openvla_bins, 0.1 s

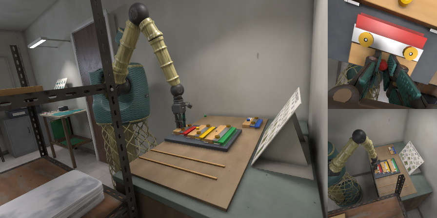R 112 105 1104, 12 97 19, -59 23 -77, 16. Camera 404, -12 -97 -19

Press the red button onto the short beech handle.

128 128 128 128 128 128 0
